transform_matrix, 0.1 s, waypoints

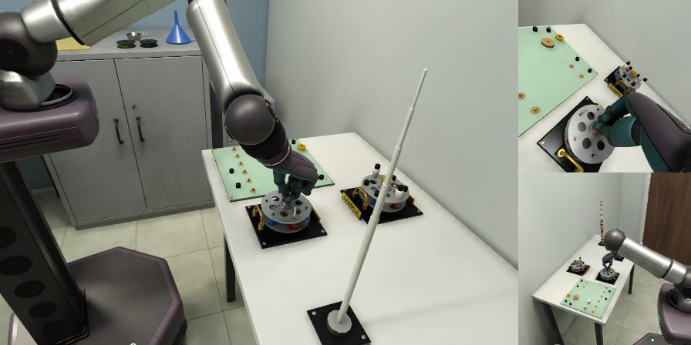R 466 -346 71, -3 5 -100, 100 2 -3, 0, tips 16 48 122, 24 49 125, 6 46 123, -10 43 56, -22 42 51. Base. Camera 152 -760 486, 42 71 -57, 87 -48 4
matrix: -0.017 1.000 -0.026 0.466 0.999 0.018 0.049 -0.346 0.049 -0.025 -0.998 0.071; gripper: 0.000; thumb: 0.016 0.048 0.122; index: 0.024 0.049 0.125; middle: 0.006 0.046 0.123; ring: -0.010 0.043 0.056; little: -0.022 0.042 0.051
base: 0.000 0.000 0.000

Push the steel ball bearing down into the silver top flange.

matrix: -0.017 1.000 -0.001 0.467 1.000 0.017 0.013 -0.345 0.013 -0.001 -1.000 0.075; thumb: 0.016 0.050 0.120; index: 0.022 0.049 0.123; middle: 0.006 0.050 0.123; ring: -0.010 0.042 0.060; little: -0.022 0.041 0.054
